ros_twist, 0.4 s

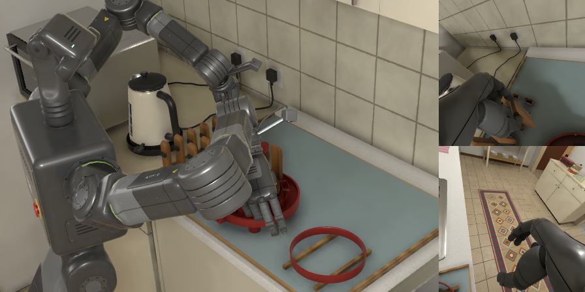R 329 -343 276, 26 -11 -96, -39 -92 0, 59, tips 15 10 125, 23 84 125, 6 83 126, -10 40 66, -22 39 59. L 482 188 213, 16 -7 -99, -43 -90 0, 14, tips 15 -28 124, 16 -67 126, 7 -45 63, -10 -43 56, -22 -42 51. Base. Camera -188 -1380 1186, 31 79 -53, 91 -40 -7

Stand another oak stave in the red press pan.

right_twist: {linear: {x: 0.000, y: 0.000, z: 0.000}, angular: {x: 0.00, y: 0.00, z: 0.00}}
right_gripper: {position: 0.058}
right_thumb: {thumb_x: 0.000, thumb_y: 0.000, thumb_z: 0.000}
right_index: {index_x: 0.000, index_y: 0.000, index_z: 0.000}
right_middle: {middle_x: 0.000, middle_y: 0.000, middle_z: 0.000}
right_ring: {ring_x: 0.000, ring_y: 0.000, ring_z: 0.000}
right_little: {little_x: 0.000, little_y: 0.000, little_z: 0.000}
left_twist: {linear: {x: -0.042, y: -0.069, z: 0.014}, angular: {x: 0.00, y: 0.00, z: -0.67}}
left_gripper: {position: 0.000}
left_thumb: {thumb_x: 0.000, thumb_y: 0.000, thumb_z: 0.000}
left_index: {index_x: 0.000, index_y: 0.000, index_z: 0.000}
left_middle: {middle_x: 0.000, middle_y: 0.000, middle_z: 0.000}
left_ring: {ring_x: 0.000, ring_y: 0.000, ring_z: 0.000}
left_little: {little_x: 0.000, little_y: 0.000, little_z: 0.000}
cmd_vel: {linear: {x: 0.000, y: 0.000}, angular: {z: 0.000}}
